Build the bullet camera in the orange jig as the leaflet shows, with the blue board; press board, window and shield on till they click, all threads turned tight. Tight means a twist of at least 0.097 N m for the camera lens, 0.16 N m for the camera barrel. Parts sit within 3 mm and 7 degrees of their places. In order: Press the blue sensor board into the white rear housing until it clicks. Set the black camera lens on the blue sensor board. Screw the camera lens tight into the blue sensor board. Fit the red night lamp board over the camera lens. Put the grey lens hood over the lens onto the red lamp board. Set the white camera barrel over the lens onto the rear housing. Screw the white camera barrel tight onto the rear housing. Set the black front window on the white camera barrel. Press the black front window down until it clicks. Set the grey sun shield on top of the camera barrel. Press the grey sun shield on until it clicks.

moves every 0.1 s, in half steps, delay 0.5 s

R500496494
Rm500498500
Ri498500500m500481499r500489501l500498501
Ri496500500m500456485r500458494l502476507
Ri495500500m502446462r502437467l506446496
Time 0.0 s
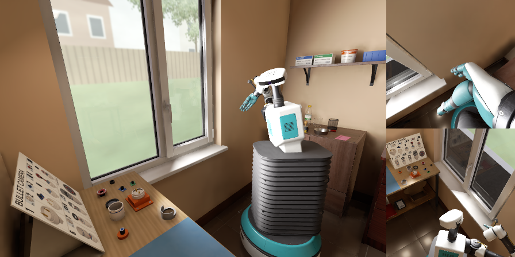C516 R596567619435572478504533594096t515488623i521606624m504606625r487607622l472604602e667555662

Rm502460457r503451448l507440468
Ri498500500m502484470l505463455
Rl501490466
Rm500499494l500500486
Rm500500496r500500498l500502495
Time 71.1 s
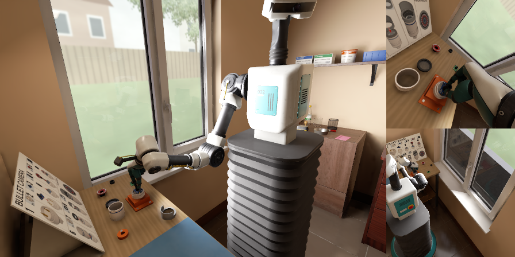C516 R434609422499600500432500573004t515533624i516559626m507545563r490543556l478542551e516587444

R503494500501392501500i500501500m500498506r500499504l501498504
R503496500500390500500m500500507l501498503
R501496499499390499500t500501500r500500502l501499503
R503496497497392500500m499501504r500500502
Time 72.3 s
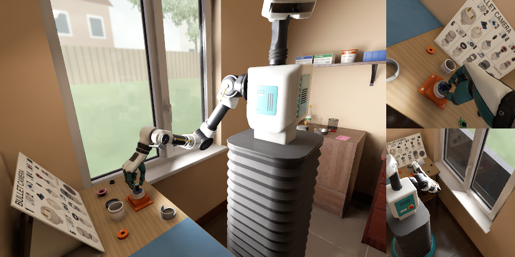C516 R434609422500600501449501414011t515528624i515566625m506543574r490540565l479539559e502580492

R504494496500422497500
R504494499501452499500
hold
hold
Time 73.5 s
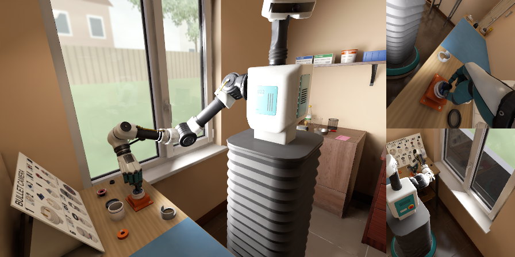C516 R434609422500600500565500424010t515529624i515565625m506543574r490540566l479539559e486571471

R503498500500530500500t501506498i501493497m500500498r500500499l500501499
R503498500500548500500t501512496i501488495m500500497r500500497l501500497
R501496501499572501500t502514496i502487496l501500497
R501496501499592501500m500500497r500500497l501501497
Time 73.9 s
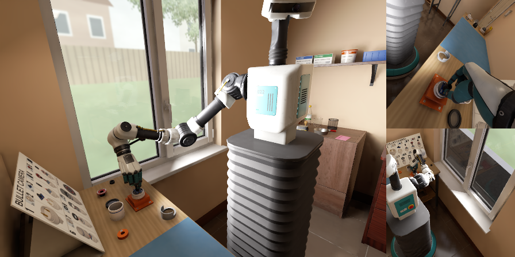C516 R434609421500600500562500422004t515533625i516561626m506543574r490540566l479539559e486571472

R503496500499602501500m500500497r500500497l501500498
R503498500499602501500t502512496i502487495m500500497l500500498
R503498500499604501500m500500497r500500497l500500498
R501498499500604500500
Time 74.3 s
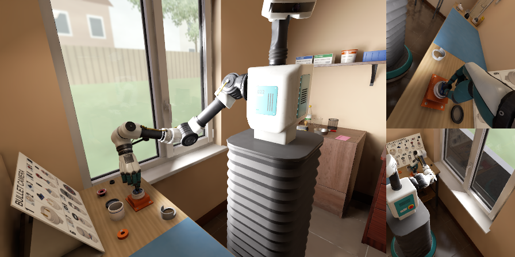C516 R434609421500600501540500409003t515534624i516559625m506544572r490540564l479539557e490573482

R501498499500604500500m500500497r500501497l500501498
R501498499501604501500
R501496499501604501500m500500497l500501498
R503498500501604501500m500500497r499501499
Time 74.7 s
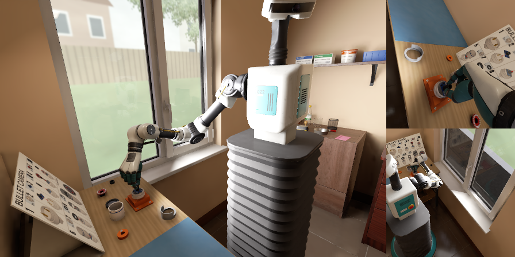C516 R434609422500600500470500405002t515534624i516559625m506544569r490540560l479539554e501579494

R503498500503606500500
R503498500503606500500
R501498499503604500500m500501499r500502499l500501500
R503498500503602500500
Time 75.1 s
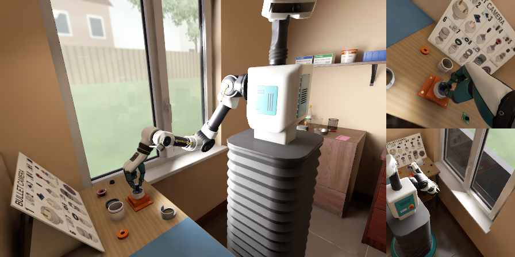C516 R434609422500600499409500458003t515534624i516559625m506544565r490541557l479541552e514590478

R503498500503586500500
R503498500503568500500
R503496500501540499500
hold
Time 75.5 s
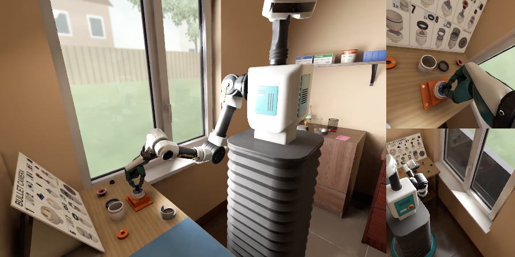C516 R434609422500600499405500532003t515534624i516559625m506544563r490542556l478541551e520592455

hold
Rt503513496i502489497
hold
Rt501507498i500494498
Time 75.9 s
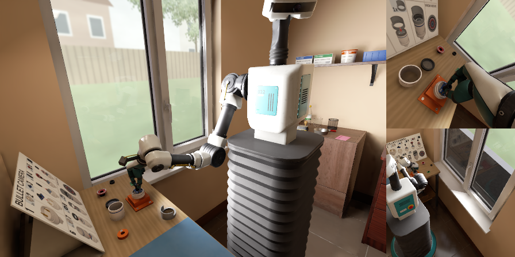C516 R434609422499600500430500571003t515534624i516559625m506545562r490543556l478542551e516587444

R501498499500498500500t499500500i499500499
R501496499500490500500t499498500i499502499
R503496500501480501500t500497500i500503500
R503496500501458501500
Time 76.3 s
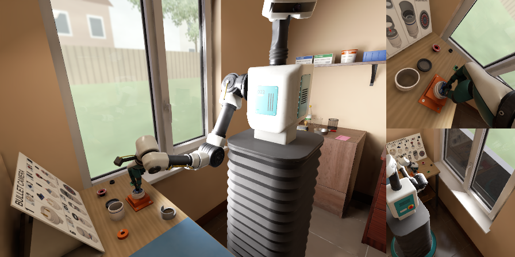C516 R434609422500600500432500573003t516534624i517559625m506545562r490543556l478542551e515587444

R503498500500426500500i500501500
R501496501500404500500m500500501
R503496500500396500500r500500501l500500501
R503496500499394501500t500499500i500501500m500500502r500499502
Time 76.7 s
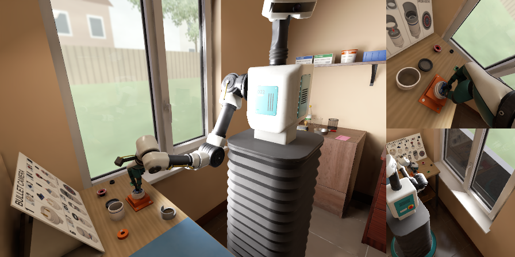C516 R434609422500600500425500566008t515531624i516562625m506545562r490543556l478542551e516588445

R503496497499392501500m500498503r500500503l500500502
R503496497500394500500i499502500m500499504r500498506l501498504
R503496497499394499500m500499507r500499504l500499503
R503496497499394499500m500500506r500501503l501497504
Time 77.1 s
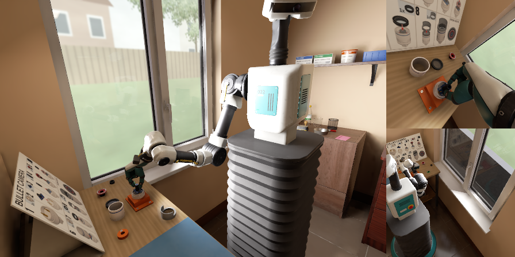C516 R433609422500600501401500514009t515530624i516562625m506545563r490543556l478542551e519592459

R503496497499394499500t500499500m500500505r500500502l501499504
R503496497499394499500r500500502l501499503
R501496499499394499500m500500502
R501494499499394499500m500501502r500500502l500500501
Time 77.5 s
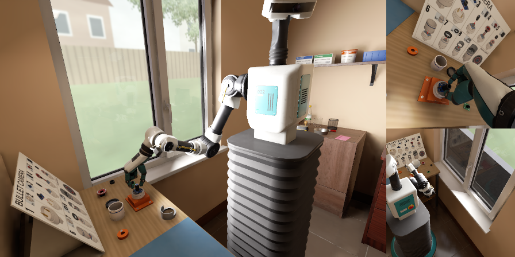C516 R433609422500600501425500434010t515529624i515565625m506543569r490541562l478540555e511588483

R501494499499394499500r500499501
R503494497499402499500r500499501
R503496497500418497500r500499501
R504496499500444497500
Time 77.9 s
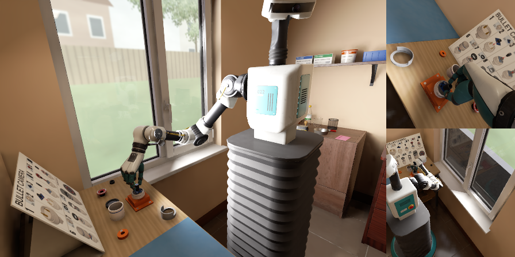C516 R434609422499600501482501402011t515529624i515565625m506543573r490542564l479539559e498577492

hold
R504494502500494500500
hold
hold
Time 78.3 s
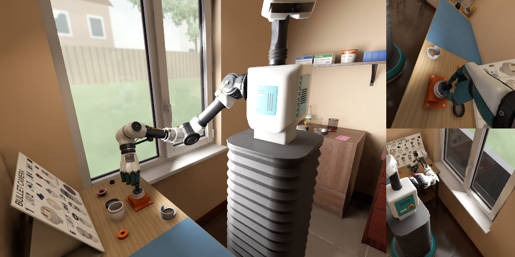C516 R434609421499600500553500415011t515528624i515565625m506544574r490540566l479539559e488573478

R501498499t500504501i500497501
R501498499
R503496500500502500500t500505500i500496500
R503496500500504500500t500506500i501494500
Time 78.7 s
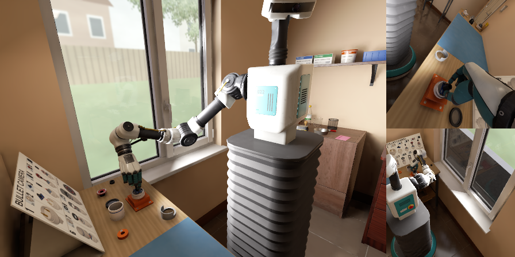C516 R434609422500600499559500419011t515528624i515565625m506544574r490540566l479539559e487572474

R503496500500508500500t500506500i501494500
R503496500500514500500t500503499i500497499
R503498500500530500500t501508497i501492497m500500498r500500498l500500499
R503498500500548500500t501514495i502487495m500500497r500500497l501500497
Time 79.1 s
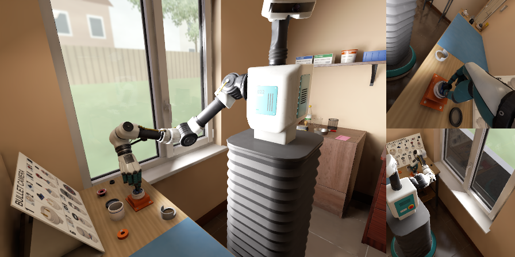C516 R434609421500600500558500419006t515532625i515562626m506544574r490540566l479539559e487572474

R503496500500570500500t502515495i502486495m500500497r500500497
R501496501501586501500t503516495i503485495m500500497r500500497l501501497
R503496500499592501500m500500497r500500497
R503496500499594501500m500500497r500500497l500500498
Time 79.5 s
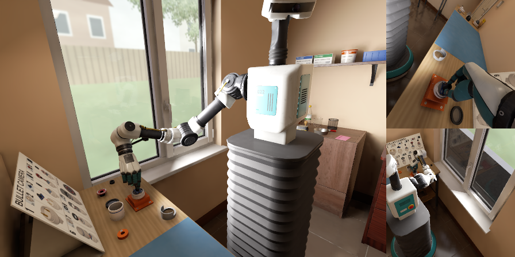C516 R434609421500600500544500410003t514534625i516560626m506544573r490540565l479539559e488572478

R501496499499594501500m500500497r500500497l500500498
R501498499500594500500
R501498499500594500500m500500497r500501497l500501498
R501498499501594501500
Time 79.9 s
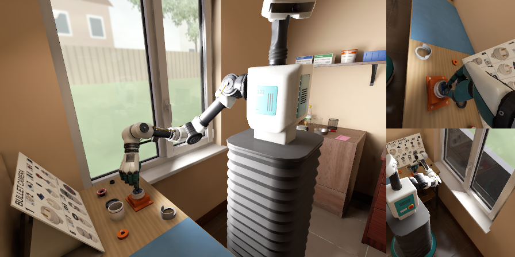C516 R434609422500600500493500400002t514535624i517559626m506544570r490540561l479540555e496576491

R503498500501596501500t504515495m500500497l500501498
R503496500501594501500r499501499
R501498499503580500500
R501498499503562500500
